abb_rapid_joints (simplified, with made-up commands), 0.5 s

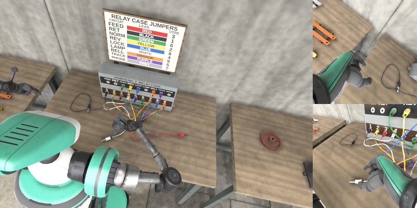R joints 18 67 -30 129 79 -53 43, 362 -115 945, -33 56 -76, 94 27 -21, 28, tips 15 17 125, 15 77 126, 6 43 74, -10 40 66, -22 39 59. L joints -1 56 24 112 68 -82 78, 465 393 1022, 24 -70 -67, -58 -66 48, 27, tips 15 -17 125, 16 -76 125, 6 -43 74, -10 -40 66, -21 -39 60. Torso joints 297. Base. Camera -199 -377 2055, 60 3 -80, 18 -98 11
T_ROB_R: MoveAbsJ [18.3,67.4,-29.9,128.9,78.5,-52.5,43.2], v10, fine, tool0;
T_ROB_R: g_MoveTo 27.7;
T_ROB_R: Set_thumb [14.9,17.2,124.5];
T_ROB_R: Set_index [15.1,76.5,125.6];
T_ROB_R: Set_middle [6.0,43.3,74.1];
T_ROB_R: Set_ring [-9.8,40.4,66.0];
T_ROB_R: Set_little [-21.6,39.4,59.3];
T_ROB_L: MoveAbsJ [-1.4,56.4,24.0,111.6,68.1,-81.9,77.9], v10, fine, tool0;
T_ROB_L: g_MoveTo 27.2;
T_ROB_L: Set_thumb [15.3,-17.3,124.7];
T_ROB_L: Set_index [15.5,-75.9,124.9];
T_ROB_L: Set_middle [6.2,-43.3,73.8];
T_ROB_L: Set_ring [-9.5,-40.4,66.0];
T_ROB_L: Set_little [-21.4,-39.3,59.5];
Set_torso [296.8];
Set_base [0.0,0.0,0.0];

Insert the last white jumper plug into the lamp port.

T_ROB_R: MoveAbsJ [10.7,67.4,-29.7,127.1,90.8,-43.7,12.1], v80, fine, tool0;
T_ROB_R: g_MoveTo 27.2;
T_ROB_R: Set_thumb [15.0,17.4,124.1];
T_ROB_R: Set_index [15.1,75.8,125.0];
T_ROB_R: Set_middle [6.0,43.6,73.5];
T_ROB_R: Set_ring [-9.9,40.3,65.4];
T_ROB_R: Set_little [-21.1,39.4,59.5];
T_ROB_L: g_MoveTo 27.3;
T_ROB_L: Set_thumb [15.5,-17.0,124.7];
T_ROB_L: Set_index [15.5,-76.1,124.9];
T_ROB_L: Set_middle [6.2,-43.3,74.0];
T_ROB_L: Set_ring [-9.5,-40.4,65.4];
T_ROB_L: Set_little [-21.2,-39.3,58.8];
Set_base [-0.1,-0.1,0.0];
